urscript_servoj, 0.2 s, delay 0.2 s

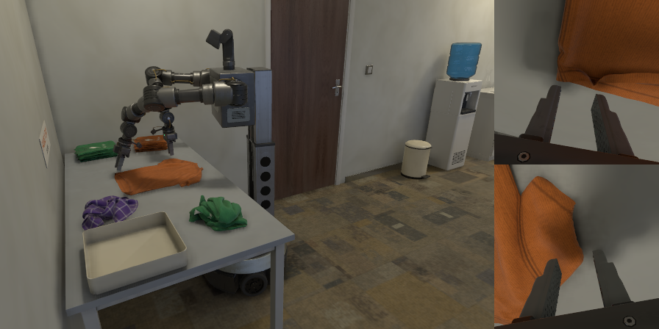R joints 98 12 -124 121 -55 -9 1, 395 -115 836, -1 4 -100, 20 -98 -4, 35. L joints 91 -7 -124 59 -57 -5 0, 672 44 836, 38 9 -92, -31 95 -4, 34. Torso joints 729. Base. Camera 391 1782 1454, -22 -91 -36, -97 24 -2
servoj([1.7083, 0.2180, -2.1727, 2.1072, -0.9625, -0.1624, 0.0192]) # right
rq_move(174) # right
servoj([1.5874, -0.1231, -2.1707, 1.0299, -1.0028, -0.0836, -0.0073]) # left
rq_move(176) # left
set_torso([0.729])
set_base([0.000, 0.000, 0.0000])

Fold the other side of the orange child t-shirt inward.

servoj([1.6732, 0.1999, -2.1800, 2.0764, -0.9459, -0.1778, -0.0329]) # right
servoj([1.5063, -0.2486, -2.1776, 0.7818, -1.0559, -0.0627, -0.1595]) # left
set_base([0.000, 0.000, 0.0002])
